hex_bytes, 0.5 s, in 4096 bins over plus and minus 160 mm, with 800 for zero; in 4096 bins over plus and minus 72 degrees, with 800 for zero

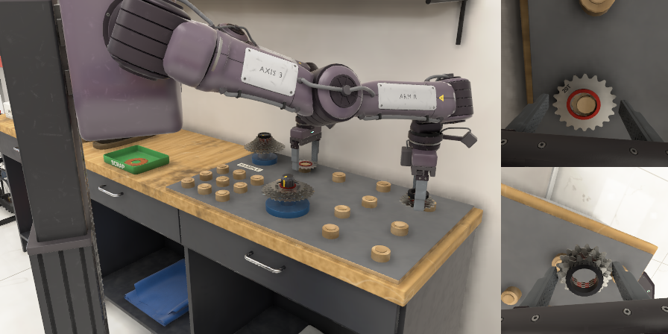R 367 443 954, 0 100 0, -27 0 -96, 73. L 170 533 1437, 0 100 0, -67 0 -74, 95. Base. Camera 1355, -1 36 93, 100 2 0

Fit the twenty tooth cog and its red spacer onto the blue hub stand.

8008008008008008006C57FA80B7FC8008008005CF800800800
